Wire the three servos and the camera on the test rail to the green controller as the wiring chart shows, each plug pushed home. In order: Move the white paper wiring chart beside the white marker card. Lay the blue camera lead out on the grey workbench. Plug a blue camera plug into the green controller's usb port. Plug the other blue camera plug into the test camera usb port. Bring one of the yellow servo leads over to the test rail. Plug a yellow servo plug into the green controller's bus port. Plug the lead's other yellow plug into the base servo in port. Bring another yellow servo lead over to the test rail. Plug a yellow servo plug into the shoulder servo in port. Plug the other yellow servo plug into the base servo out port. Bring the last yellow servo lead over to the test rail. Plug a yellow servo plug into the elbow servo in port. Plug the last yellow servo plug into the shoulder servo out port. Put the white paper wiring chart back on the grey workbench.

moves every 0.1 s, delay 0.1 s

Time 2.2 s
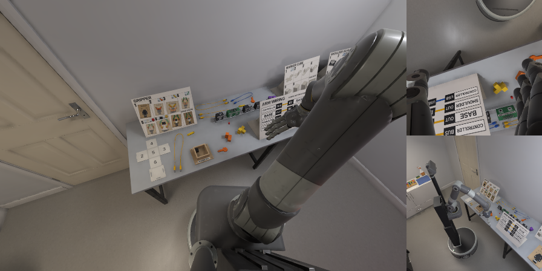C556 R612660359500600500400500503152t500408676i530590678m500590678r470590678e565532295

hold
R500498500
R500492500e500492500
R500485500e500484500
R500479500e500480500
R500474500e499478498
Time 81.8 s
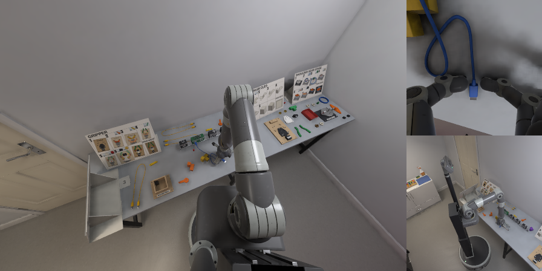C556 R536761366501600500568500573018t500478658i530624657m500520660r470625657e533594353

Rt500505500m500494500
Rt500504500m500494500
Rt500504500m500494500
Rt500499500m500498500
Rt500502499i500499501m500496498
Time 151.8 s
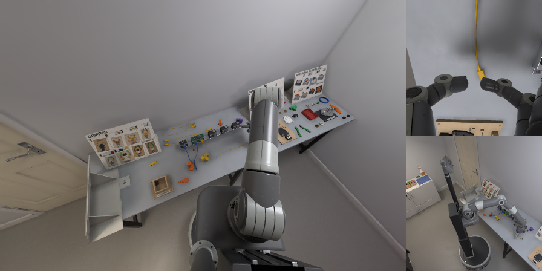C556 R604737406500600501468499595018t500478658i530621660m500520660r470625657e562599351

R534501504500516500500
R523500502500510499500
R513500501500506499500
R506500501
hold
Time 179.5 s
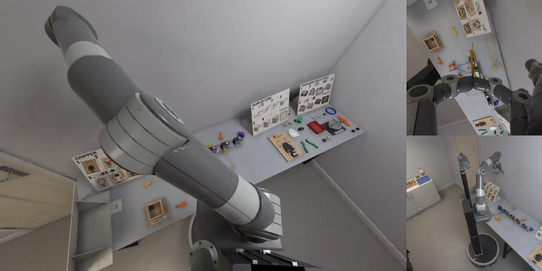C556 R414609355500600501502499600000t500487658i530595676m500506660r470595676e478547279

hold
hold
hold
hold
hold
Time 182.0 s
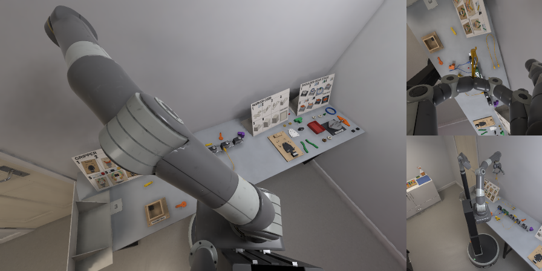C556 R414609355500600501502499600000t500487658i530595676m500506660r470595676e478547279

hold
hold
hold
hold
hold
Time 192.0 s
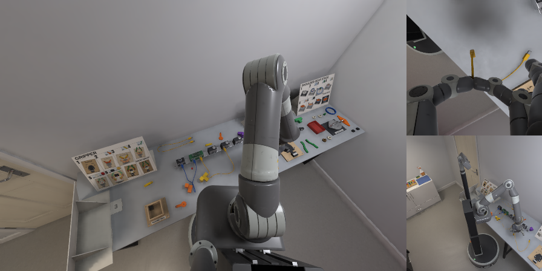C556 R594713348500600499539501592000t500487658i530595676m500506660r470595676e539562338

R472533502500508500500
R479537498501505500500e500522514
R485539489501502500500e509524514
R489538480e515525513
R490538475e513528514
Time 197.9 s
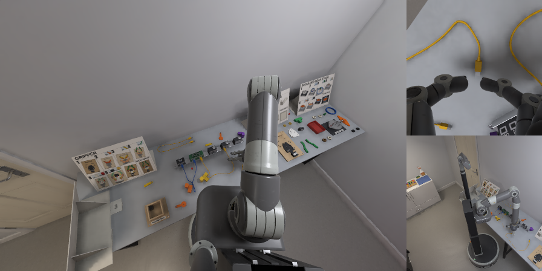C556 R578746351500600499408501539018t500478658i530624657m500520660r470619662e562580345

R495509494e562505480
R496508495e553509481
R496508497e539511485
R495511496e526514491
R495516496e517519497
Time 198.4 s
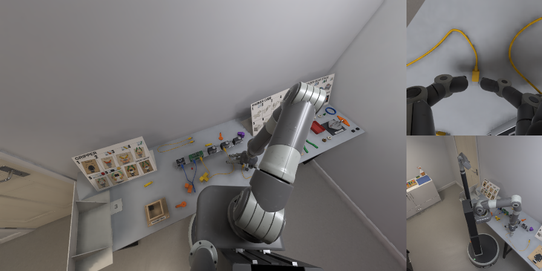C556 R575751349500600499408501539018t500478658i530624657m500520660r470619662e586585338

R496519497e510520502
R499519499r500503497e504519505
R500515500e500515505
R500510500r500504497e498510504
R500506500r500508493e499506502
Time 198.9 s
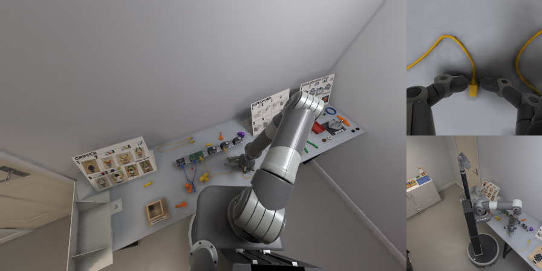C556 R574761348500600500408500539018t500478658i530624657m500520660r470620661e588594339

Rr500508493e500503501
Rr500507493
Rr500504495
Rt500500501
R500501499e497501502
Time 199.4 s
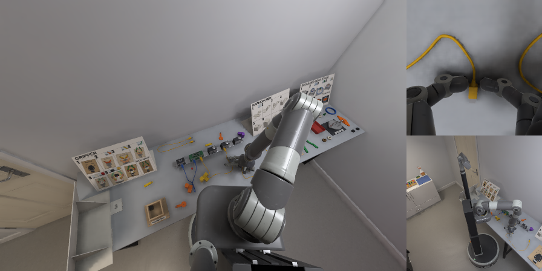C556 R575761348500600500408500539018t500478657i530624657m500519659r470625657e588594340

R500500499r500501499e496499502
Rm500501501r500502498e496499502
Rr500502497
R500500500r500503496
Rr500505494
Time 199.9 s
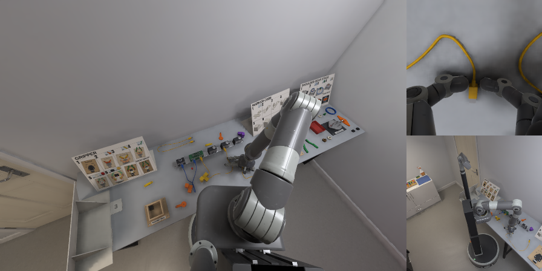C556 R575761348500600500408500539018t500479658i530624657m500519660r470623659e587594340

R500500500m500500501r500507492
Rt500505500m500495500r500503497
hold
Rm500495500
Rt500504500m500495500r500502498
Rt500503500m500495500
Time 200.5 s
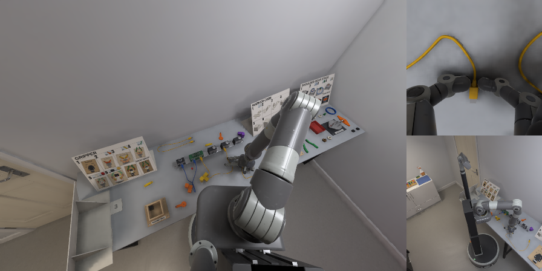C556 R575761348500600500408500539008t500483658i530624657m500514660r470622660e587594340

Rt500503500m500495500
Rt500504500m500495500
Rt500504500m500495500
Rt500501499m500498499
Rt500503498i500497503m500494497r500501499
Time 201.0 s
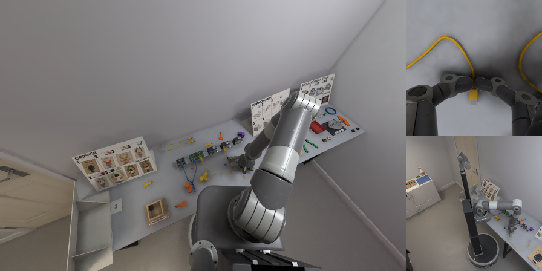C556 R575761348500600500408500539000t500486659i530624657m500510661r470621660e587594340

Ri500494505r500499501
Ri500493506r500498501
Ri500493506r500498502
Ri500493505
Ri500495504r500499501
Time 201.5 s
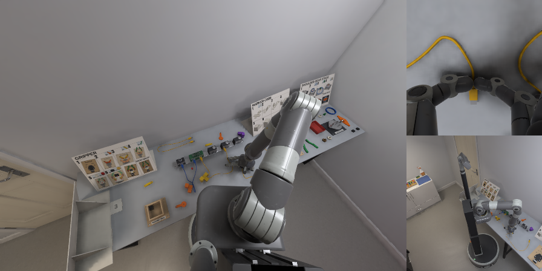C556 R574761348499600500408500539000t500486658i530619662m500509660r470619662e587594340

R500500499
R501499499i500495503r500499501
R501495500
R500489500
R500483502500498499500e483481503
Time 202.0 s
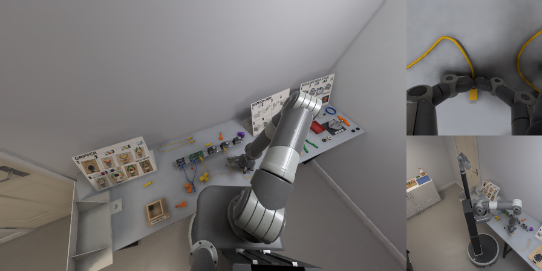C556 R574759348499600500408500539000t500486658i530613666m500509660r470618663e586591340

R500478506501495500500e474476505
R500477512501490500500e468476506
R500479519501484500500
R501484527501478501500
R502490536502472501500e477495507
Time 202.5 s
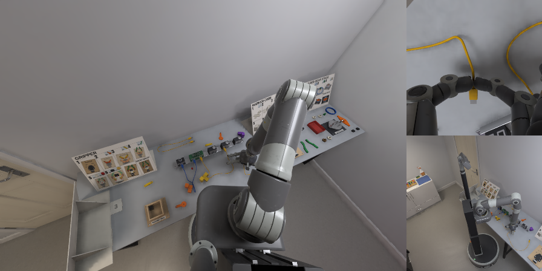C556 R575747356499600502401498515000t500486658i530612666m500509660r470618663e571580343

R501496540502470501500e491504505
R502502540502470502500e500510504
R501506536502474502500e505514504
R500509530502481501500e507515504
R499510522502487501500
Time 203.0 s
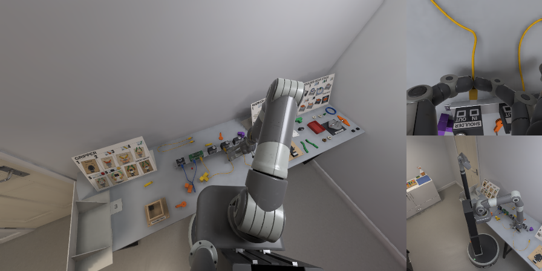C556 R575748376494600504406496466000t500486658i530612666m500509660r470618663e569585345

R499510514501493501500
R499508508501497500500
R499506504
R499503503
hold
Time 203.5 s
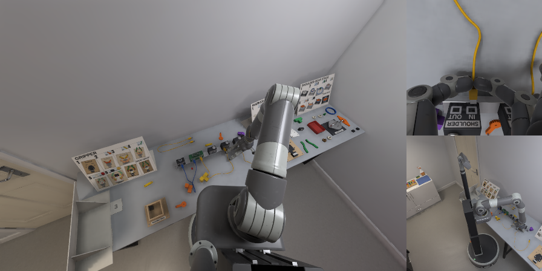C556 R575752380494600504409496459000t500486658i530612666m500509660r470618663e570590347

hold
R499498506497500502500
R498496511493500503500
R498496511
R497498508
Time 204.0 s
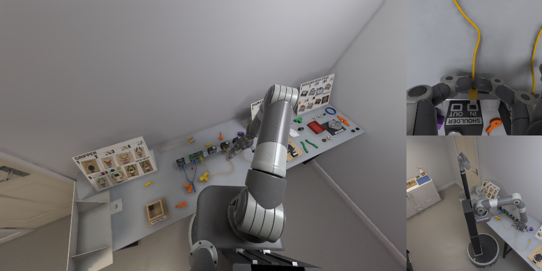C556 R573751384490600498409490459000t500486658i530612666m500509660r470618663e568591348

R498500505
R498502503
R498503504
R497503504
R498503503
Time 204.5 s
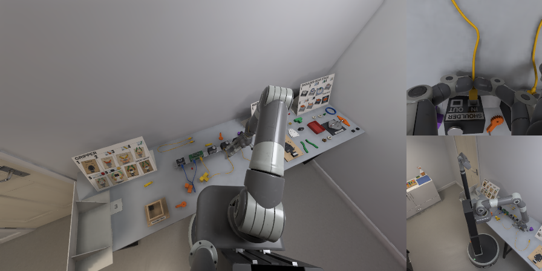C556 R572752386491600498409491459000t500486658i530612666m500509660r470618663e566593349

R498503503
R498502503
R498500504
R497499504500499499500
R497499503500497499500
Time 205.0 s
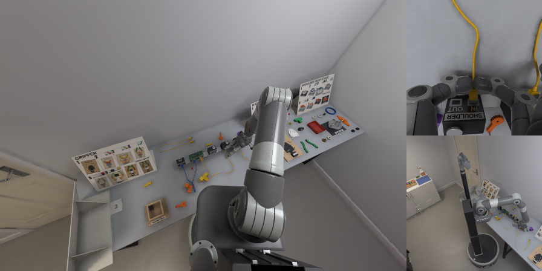C556 R572752387490599498410490459000t500486658i530612666m500509660r470619662e566594349

R497500503
R498500502
hold
hold
R497500503499498501500
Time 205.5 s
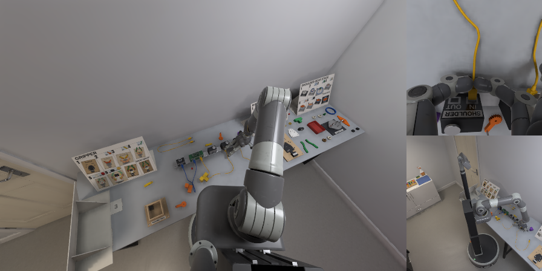C556 R571752388490599497410490457000t500486658i530612666m500509660r470618663e566594349

R495500505499497502500
R494500508
R493500510500498500500
R492499511
R494500510
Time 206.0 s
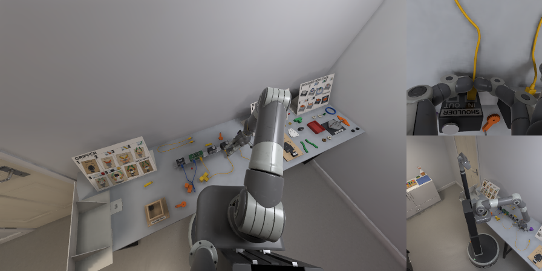C556 R570752389488599496412488454000t500486658i530612666m500509660r470618663e565595350

R494500510t500504498i500499501m500494497r500499501
R494500509500499501500i500497502m500493496r500498501
R495500506498499504500t500505498i500496503r500497502
R497500504495499508500i500494504m500492496r500497502
R499500502493499512500t500506497i500494504m500491495r500494504e531520494
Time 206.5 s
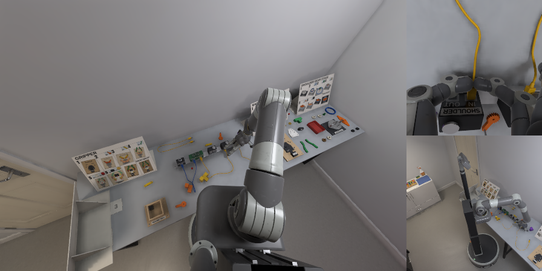C556 R570752389482598492413481455000t500486658i530609669m500509660r470615665e570598349

R501500501492499514500i500494504r500492505
R501501501495500509500t500507497i500494503m500490494r500492505
R500501501498500504500t500505498m500492496r500493504
Rt500503499i500501500m500495498
R499500500i500506497r500501500
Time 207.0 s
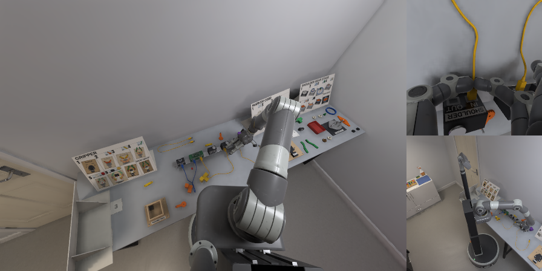C556 R571752389469594485417466457000t500487658i530601673m500508660r470606671e579604347

Ri500507496m500495497r500504497
Ri500506496r500505497e502501499
R499501501t500500499i500507495m500499498r500507495
R499500502t500495500i500512491m500506499r500512492e503502499
R498500502t500492501i500514490m500510500r500514489e504502499
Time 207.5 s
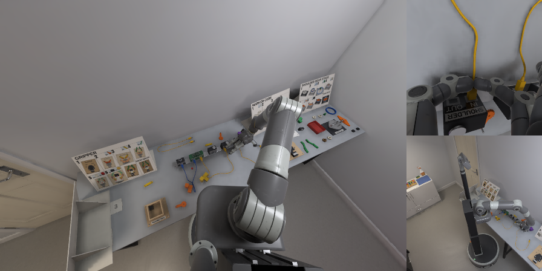C556 R570752389469594485417466456000t500486657i530611667m500509660r470611667e580604346

Rt500492501m500511501r500511491
Rt500493501i500507495m500507501
Rt500495500r500503497
R501500500t500498500
R503496499t500500499i500501499
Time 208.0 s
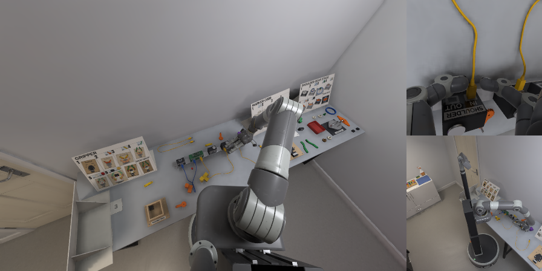C556 R570752389469594485417466456019t500477658i530623658m500519660r470620661e581605346

R505490499t500501500i500502498r500503497
R507484499r500503497e506488495
R508480498r500503497e510485492
R509478497r500507494e510483491
R510478498i500503497
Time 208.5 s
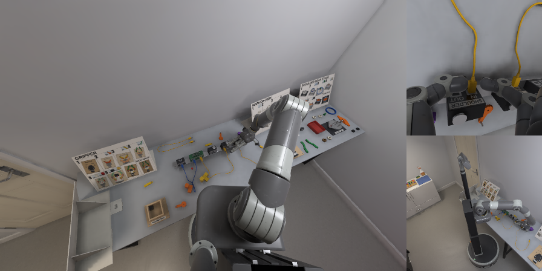C556 R573744389469594485417466456018t500478658i530623659m500519660r470617664e584597343

R508481499
R506486499
R503492499
hold
hold
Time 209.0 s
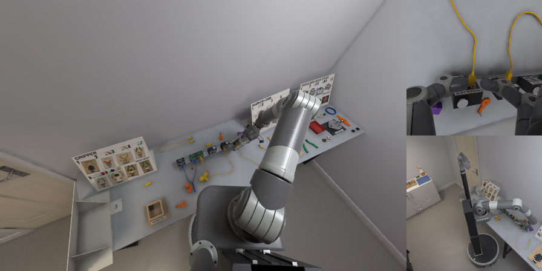C556 R577737388469594485417466456018t500478658i530622659m500519660r470625657e586592341

hold
hold
R508500502501499498500
R517500504502498496500
R531500507504496494500
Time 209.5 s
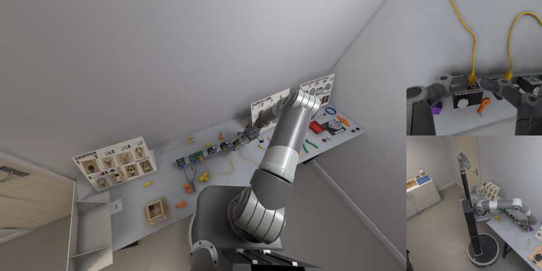C556 R579737389471595486417468455018t500478658i530622659m500519660r470625657e586592341

R543501509505494491500e507501496
R551501512506493489500e511503494
R553501513507492488500e510503495
R552501512507492489500e506503497
R546501511506493490500
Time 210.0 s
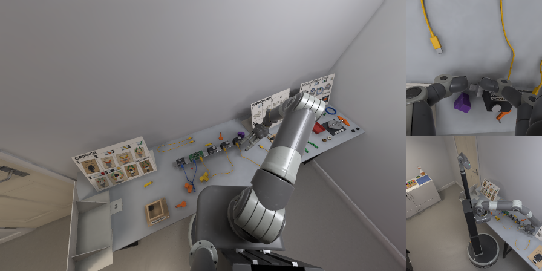C556 R607737396492600495420490441018t500478658i530622659m500519660r470625657e590594338

R535501508505496492500
R522500505504497494500
R510500502e504500498
hold
hold
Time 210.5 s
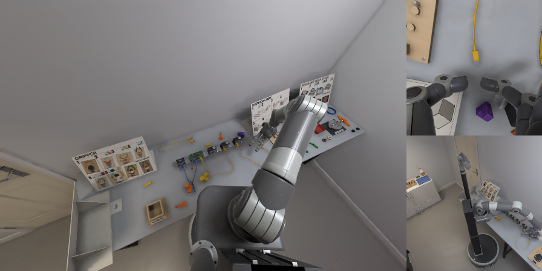C556 R618738398500600500423500437018t500478658i530622659m500519660r470625657e593596337

hold
R501504498
R504509495
R508517491
R510524488500499500500e513516494
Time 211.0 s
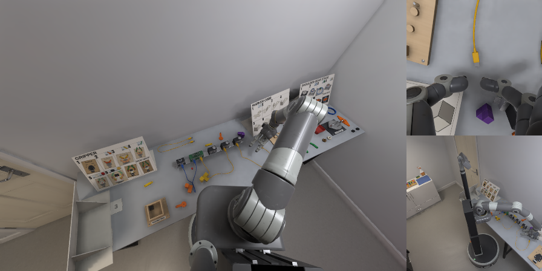C556 R620742396500600500423500437018t500478658i530622659m500519660r470625657e594598337

R510527487e516521493
R509526488
R506524492
R503521496
R501519498
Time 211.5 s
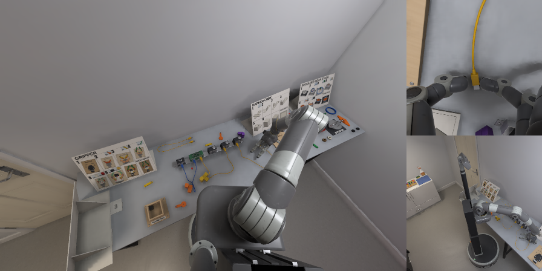C556 R624755391500600500423500436018t500478658i530622659m500519660r470625657e599609335

R501516499
R500511500
R499507500
hold
R500502500
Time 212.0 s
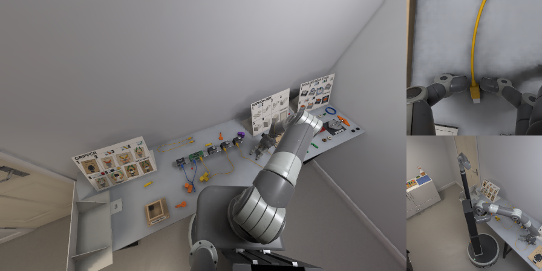C556 R624761391500600500423500436018t500478658i530622659m500519660r470625657e600614336

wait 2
Rt500504501i500502498m500496501
hold
Rt500504500m500496500
Rt500504500m500495500
Rm500495500
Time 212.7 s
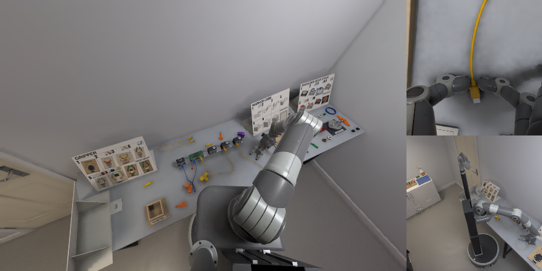C556 R624761391500600500423500436010t500482658i530622660m500515660r470625657e600614336

Rt500503500
Rt500503500m500496500
Rt500504500m500496500
Rm500496500
Rt500500499m500498500
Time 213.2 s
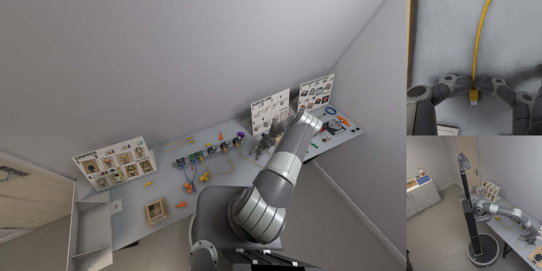C556 R624761391500600500423500436001t500486658i530622660m500510660r470625657e600614336

Rt500503498i500500499m500494497r500497503
Ri500498501m500495498r500495504
Rt500503499i500498502r500495505
Ri500498502r500496503
Rr500494505
hold
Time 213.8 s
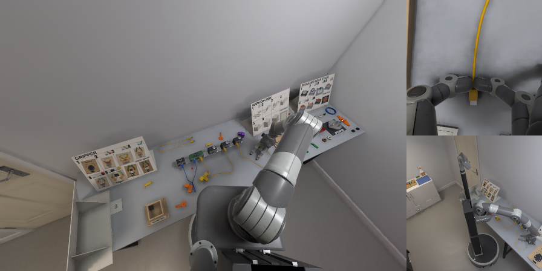C556 R624761391500600499423499436000t500486657i530620661m500509660r470620662e600614336

hold
Ri500506494r500505495
Rr500505496
Ri500506494
Rr500505496
Ri500505496r500502498
hold
